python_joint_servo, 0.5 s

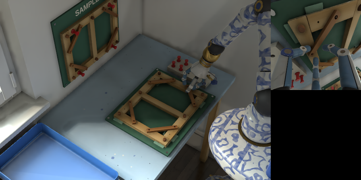R joints 58 46 27 118 13 20 -96, 450 -154 40, 26 31 -92, 65 64 40, 39, tips 0 -25 144, 25 14 147, -25 14 146. Torso joints 549. Base. Camera -96 1017 1352, 41 -56 -72, -81 -59 0
arm.servo_j([1.020, 0.806, 0.476, 2.053, 0.227, 0.341, -1.680])
arm.gripper.move(0.039)
arm.move_thumb(0.000, -0.025, 0.144)
arm.move_index(0.025, 0.014, 0.147)
arm.move_middle(-0.025, 0.014, 0.146)
torso.move(0.549)
base.move(0.000, 0.000, 0.000)

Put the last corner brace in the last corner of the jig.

arm.servo_j([0.980, 0.743, 0.440, 2.033, 0.241, 0.392, -1.607])
arm.move_thumb(0.000, -0.028, 0.146)
arm.move_index(0.021, 0.013, 0.147)
arm.move_middle(-0.021, 0.013, 0.146)
